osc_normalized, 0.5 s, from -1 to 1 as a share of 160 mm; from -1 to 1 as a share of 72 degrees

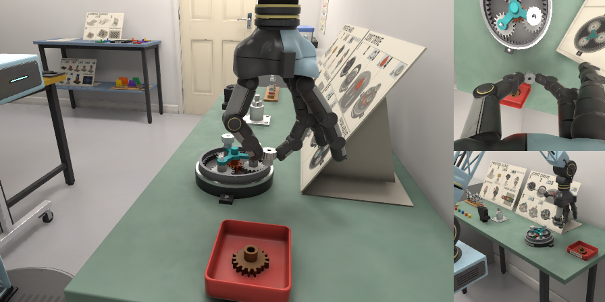R 709 -63 115, 0 0 -100, 97 23 0, 18, tips 0 -21 175, 30 102 174, 0 20 177, -30 102 173. Camera 681 -533 313, -7 91 -40, 100 8 1

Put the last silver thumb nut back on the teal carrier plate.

[-0.158, 0.150, 0.035, 0.004, 0.001, 0.605, 0.96, 0.000, 0.000, 0.000, 0.000, 0.000, 0.000, 0.000, 0.006, 0.000, 0.000, -0.023, 0.008]
